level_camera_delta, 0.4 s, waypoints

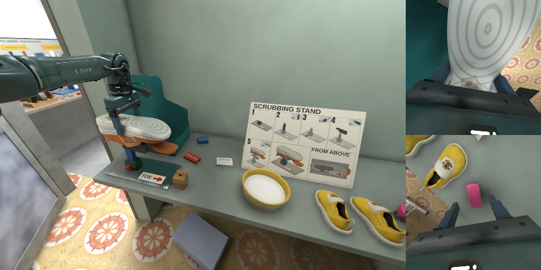R 648 350 261, 0 100 1, 63 0 78, 69. L -273 256 486, -6 100 3, -29 1 -96, 88. Base. Head 0 32. Camera 480, 0 52 85, 100 0 0

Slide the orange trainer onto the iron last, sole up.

R500499500501500499500 L501540500500500500483 B500500500 E496500
